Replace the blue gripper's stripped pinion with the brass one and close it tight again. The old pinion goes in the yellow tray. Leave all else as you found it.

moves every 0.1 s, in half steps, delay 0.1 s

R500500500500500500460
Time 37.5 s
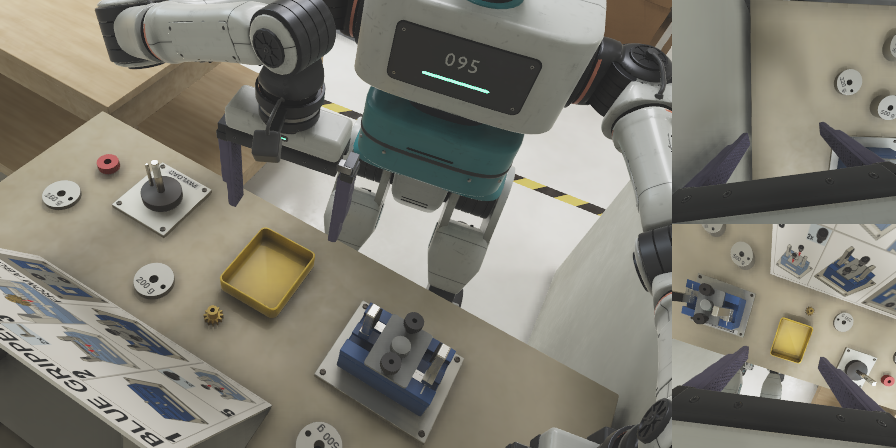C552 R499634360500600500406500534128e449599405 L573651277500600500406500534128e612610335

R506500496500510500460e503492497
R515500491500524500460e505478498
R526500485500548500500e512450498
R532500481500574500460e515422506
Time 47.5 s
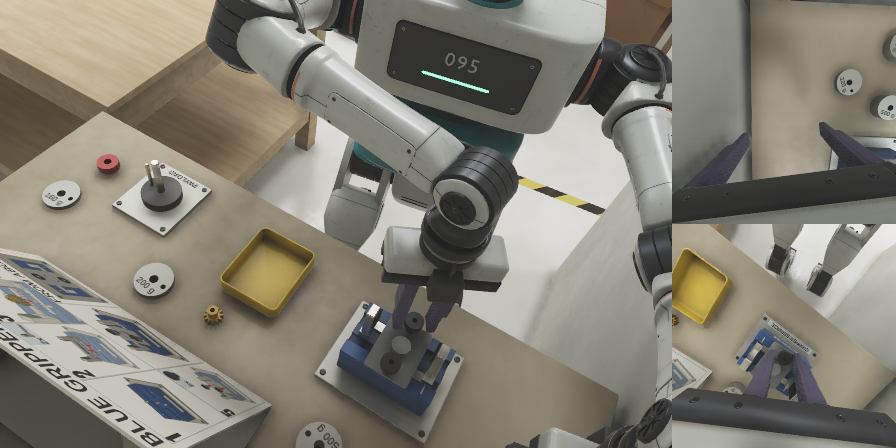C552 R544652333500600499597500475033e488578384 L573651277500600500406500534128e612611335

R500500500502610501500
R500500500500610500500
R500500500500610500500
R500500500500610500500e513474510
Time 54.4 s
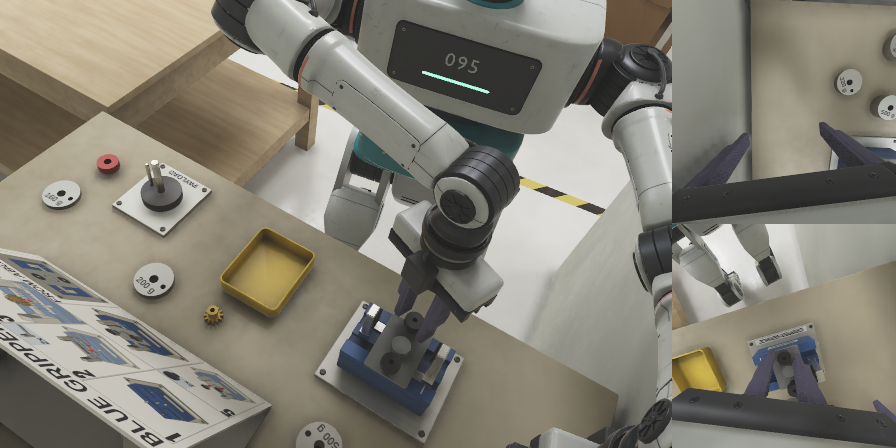C552 R543652333500600499538499408033e490574386 L573651277500600500406500534128e612610335

R500498500501610498500
R500500500500602500500
R502500501500562500500
R500500500502522501500
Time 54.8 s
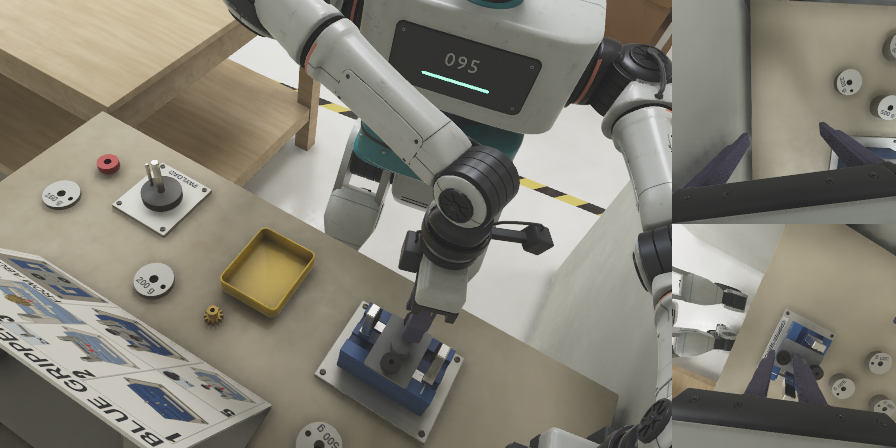C552 R544652333500600499471500404033e492570387 L573651277500600500406500534128e612610335

hold
R500500500500500500467
hold
hold
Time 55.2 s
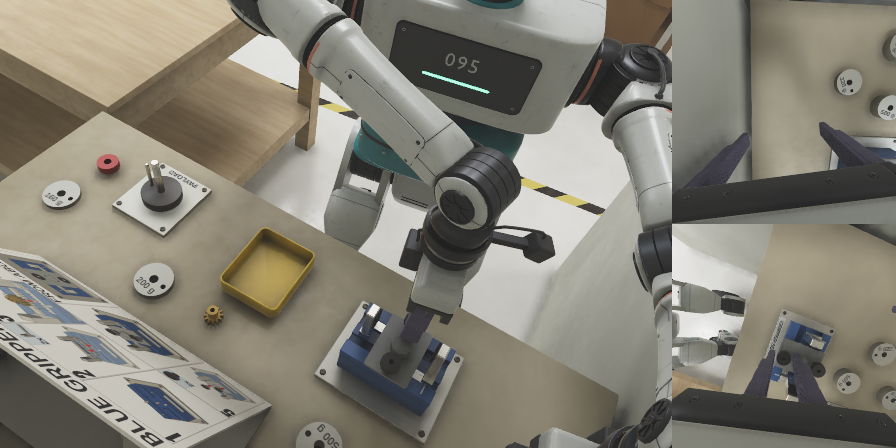C552 R544652333500600500469500405033e493570387 L573651277500600500406500534128e612610335

hold
hold
hold
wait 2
R500500500500454500500
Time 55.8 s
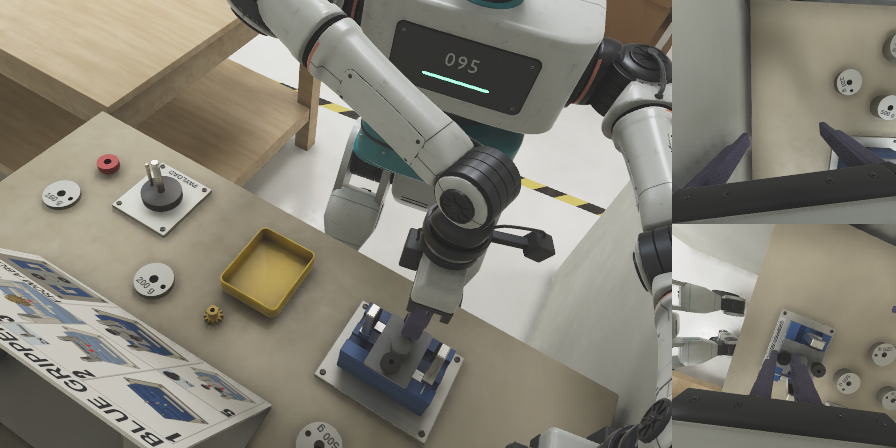C552 R544652334500600500469500405024e493570387 L573651277500600500406500534128e612611335

R500500500500406500500
R500500500498390499500
R500500500498392499500
R500500500498392499500
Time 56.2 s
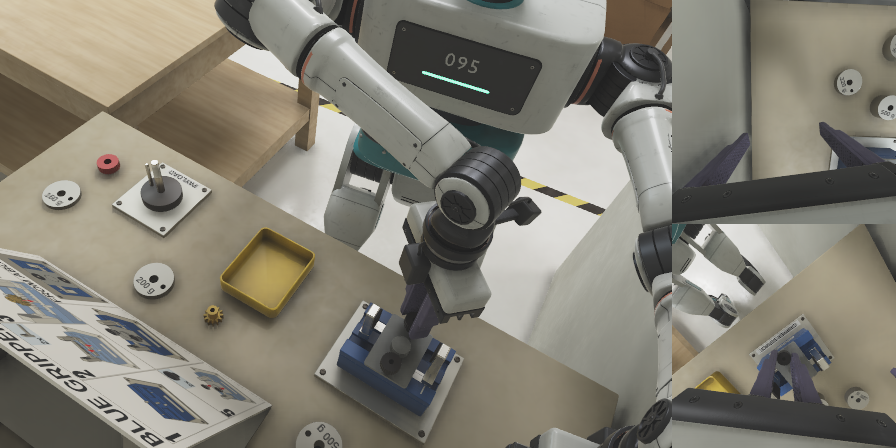C552 R544652334500600500543500410024e490575385 L573651277500600500406500534128e612611335

R500500500498390499500
R500500500498390499500
R500500500498390499500
R498500499498390499500
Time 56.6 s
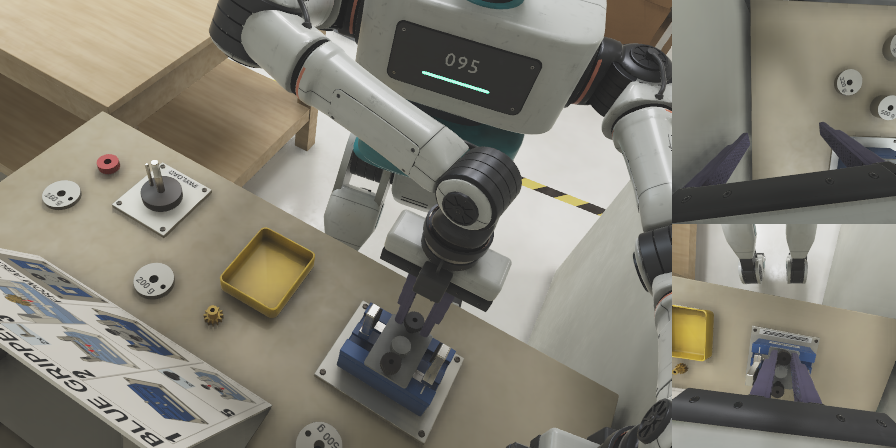C552 R544652333500600500596500471024e488580384 L573651277500600500406500534128e612611335

R498500499498392499500e493512497
R498500499500392500500
R498500499500390500500
R498500499500390500500
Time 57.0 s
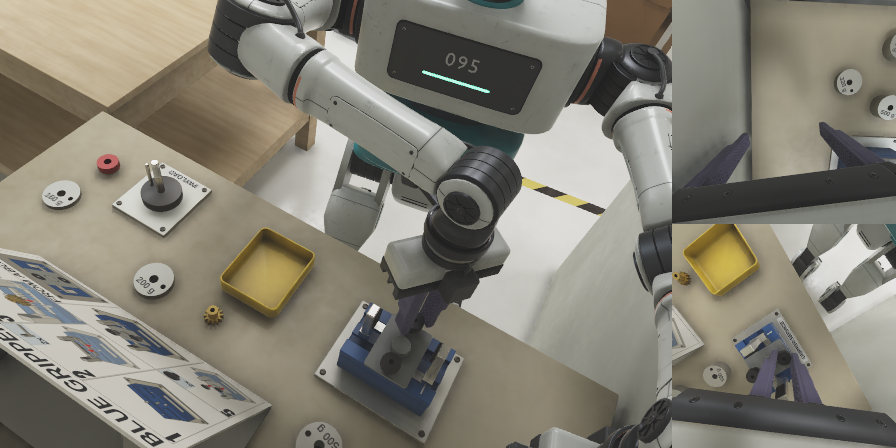C552 R544652333500600500586500551024e487583383 L573651277500600500406500534128e612610335

R498500499500390500500
R498500499500392500500
R498500499498392499500
R498500499498390499500
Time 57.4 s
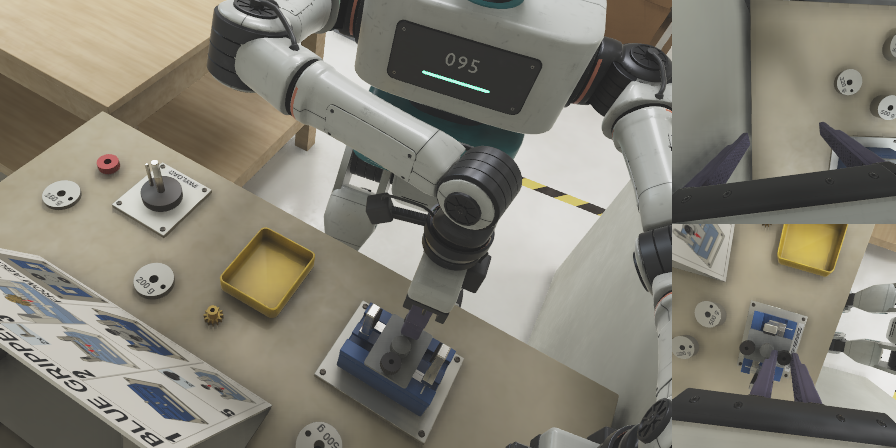C552 R544652334500600500520500598024e486587382 L573651277500600500406500534128e612610335

R498500499500390500500
R498500499499390502500
R498500499497390501500
R496500498499392502500e500504500
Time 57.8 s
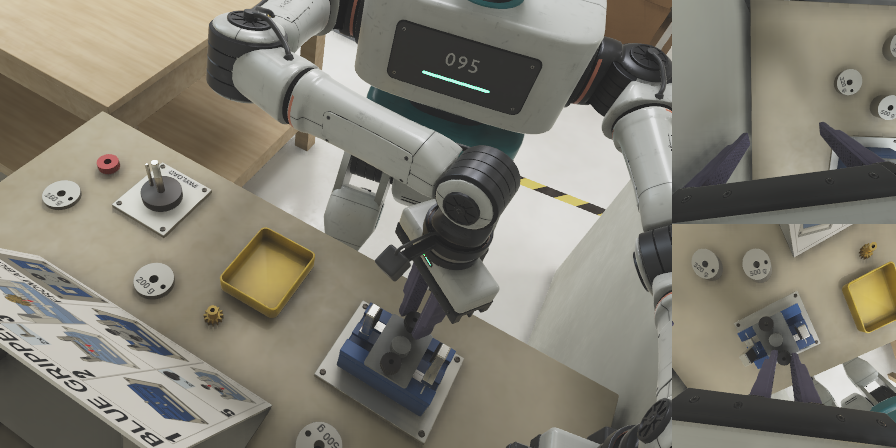C552 R544652334501600500440500580024e486590381 L573651277500600500406500534128e612610335

R496500498497392501500
R498500499498390499500
R498500499500390500500
R498500499497390501500
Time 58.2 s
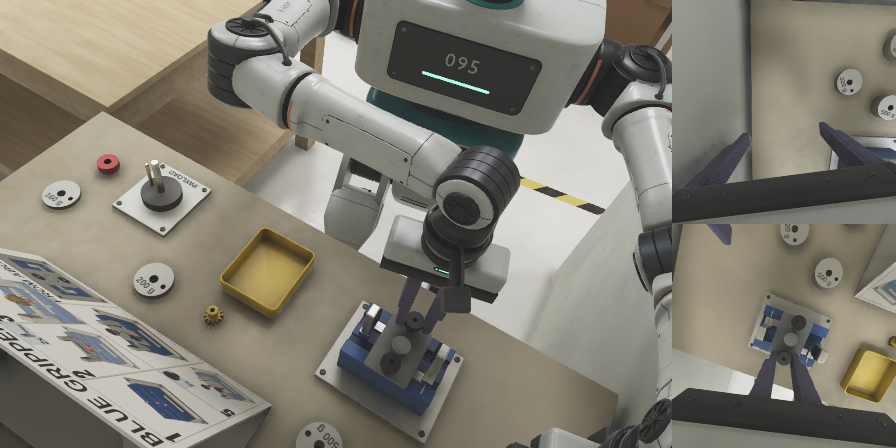C552 R544652334500600500400500500024e486592381 L573651277500600500406500534128e612611335

R499500497498398499514
R499500497500438500509
R498500499500478500500
hold
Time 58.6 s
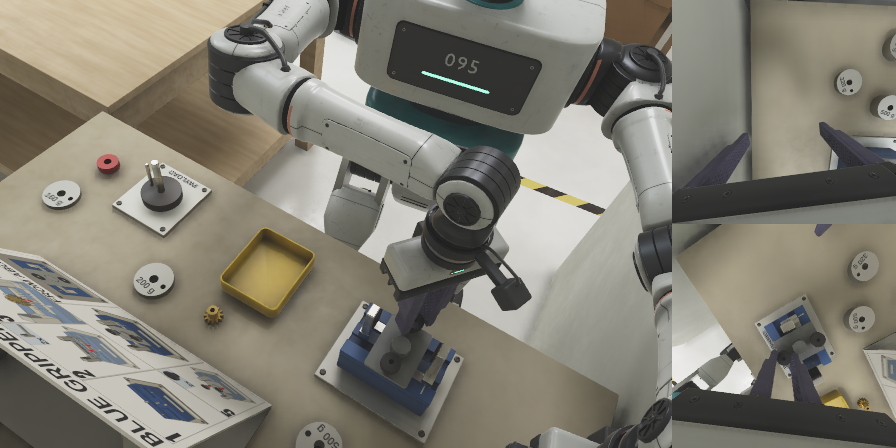C552 R543652334500600500408500462035e486593381 L573651277500600500406500534128e612611335

hold
hold
R503500499500508500500
R501500498500544500500
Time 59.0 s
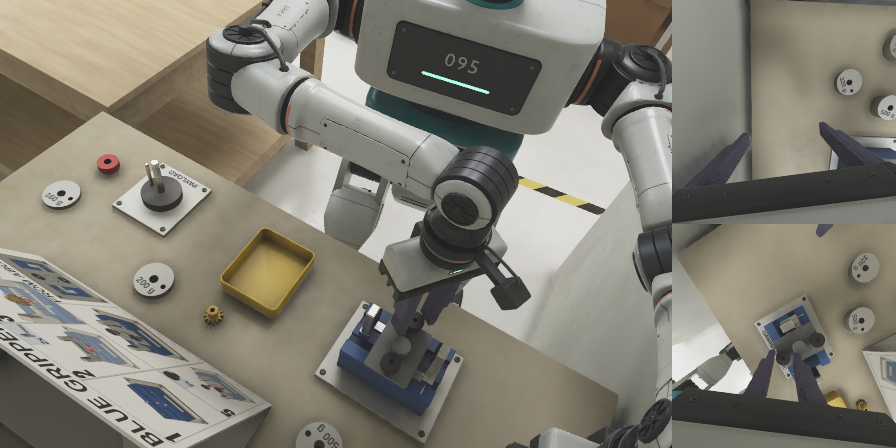C552 R544652333500600500407501464033e486593381 L573651277500600500406500534128e612611335

R500500500500582500500
R499500502500600500500
R500500500500604500500e501484503
R500500500500604500500
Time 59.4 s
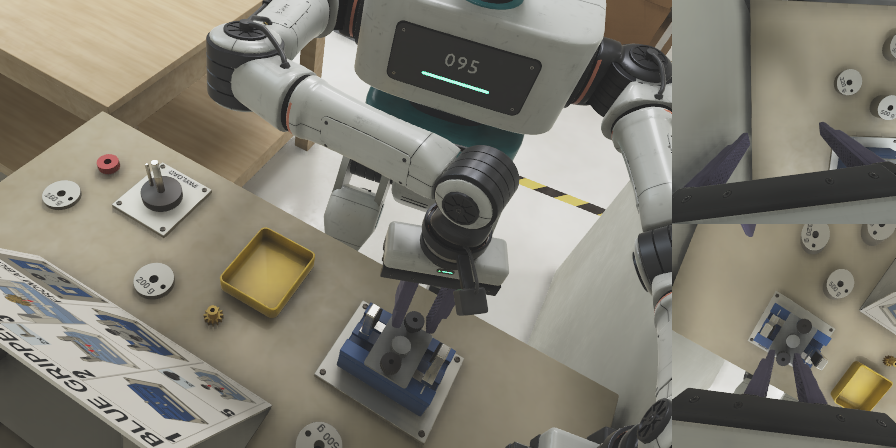C552 R543652333500600500409500542033e485591381 L573651277500600500406500534128e612610335

R500500500500602500500
R500500500501602498500
R500500500501602498500
R500498500500604500500
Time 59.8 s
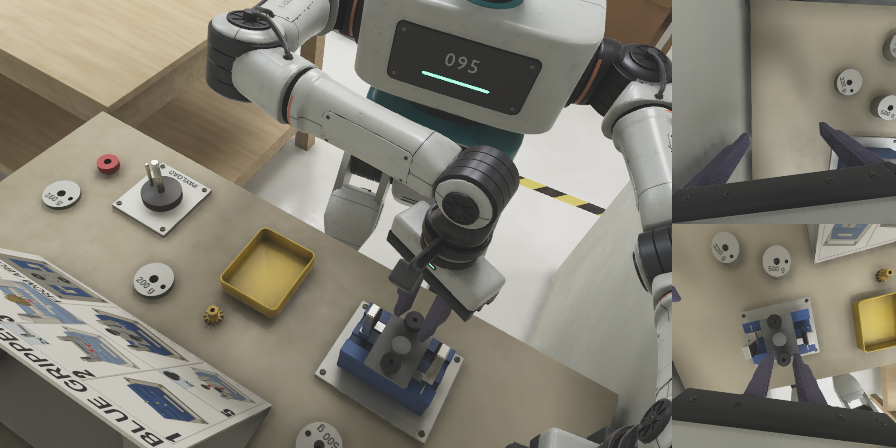C552 R543652333500600500455500589033e486589382 L573651277500600500406500534128e612611335

R500498500500604500500
R502500501501602498500
R500502500501602498500
R500500500500602500500e505480504
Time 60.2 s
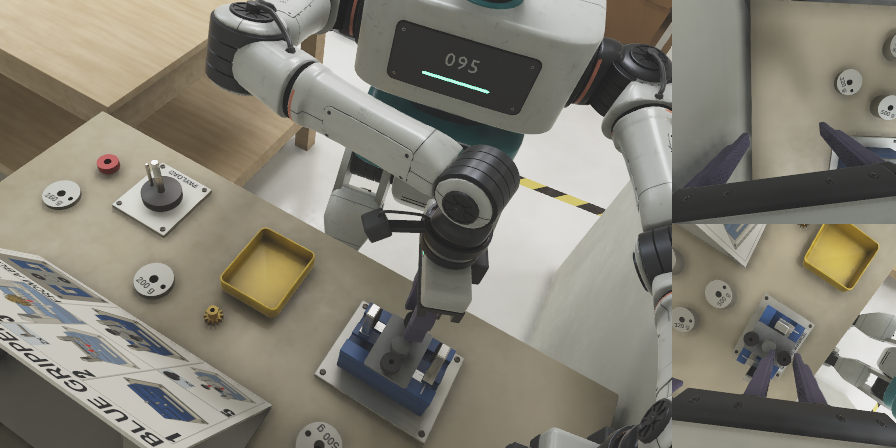C552 R544652333501600500532500595033e486587382 L573651277500600500406500534128e612611335

R500500500500604500500
R500500500500604500500
R500500500500602500500
R500500500501602498500
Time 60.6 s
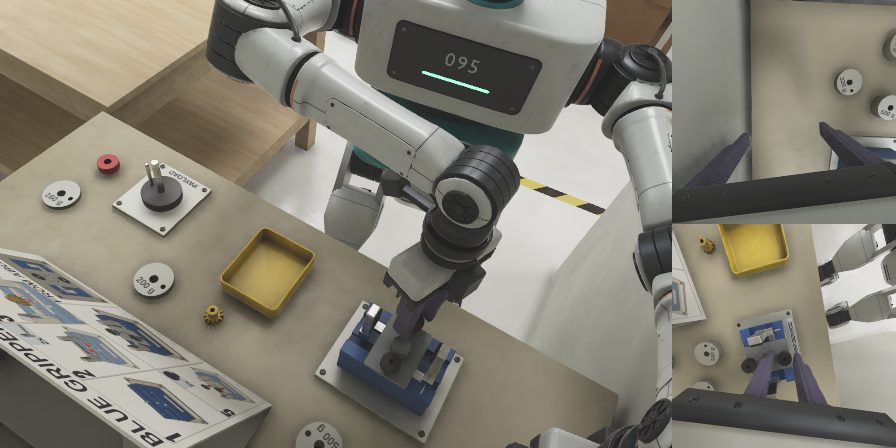C552 R543652333500600500589500545033e487583383 L573651277500600500406500534128e612611335

R500498500501602498500
R500500500502604501500
R500500500502596501500
R500500500500560500500
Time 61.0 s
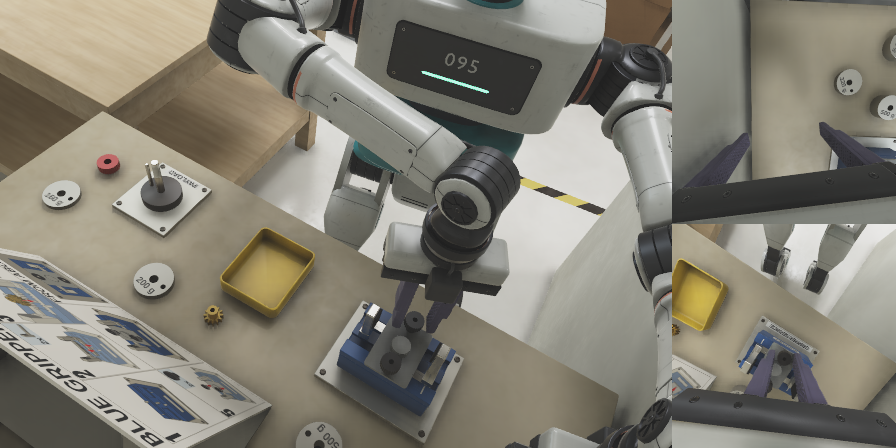C552 R544652333500600500596500470033e488580384 L573651277500600500406500534128e612611335

hold
R500500500
R500500500500500500467
R500500500
hold
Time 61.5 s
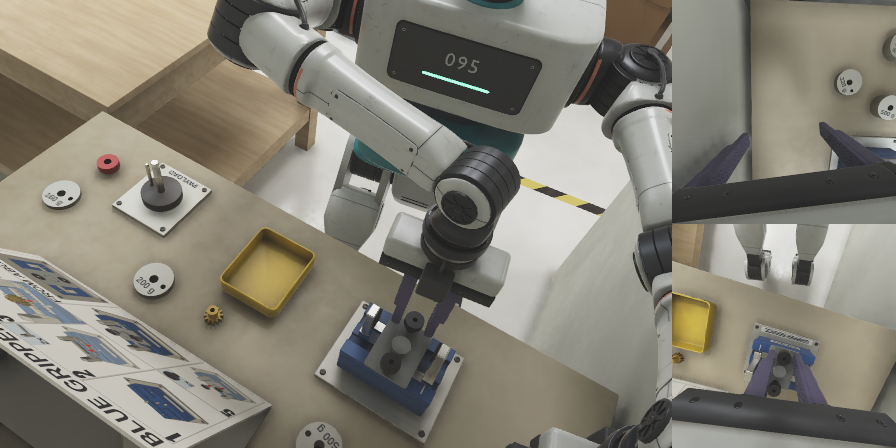C552 R544652333500600500592500461033e488579384 L573651277500600500406500534128e612611335

hold
hold
hold
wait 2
R500500500500456500500
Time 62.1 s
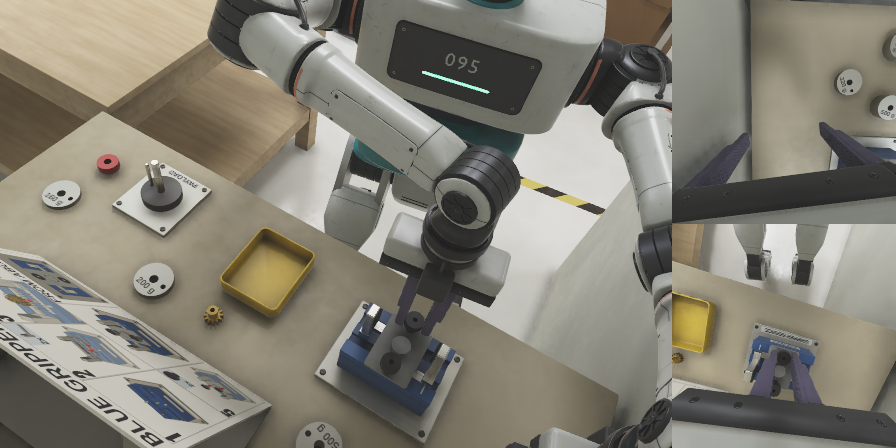C552 R544652333500600500592500462025e488579384 L573651277500600500406500534128e612611335

R500500500500412500500
R498500499500398500500
R498500499500398500500e496508498
R497500501498398499500
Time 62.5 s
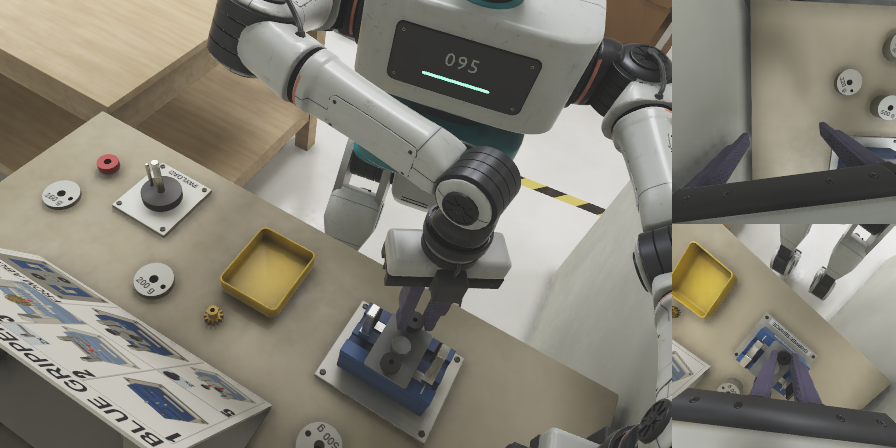C552 R544652333500600500595500532025e487582383 L573651277500600500406500534128e612610335

R497500501498396499500
R497500501499396502500
R498500499499398502500
R498500499499398502500
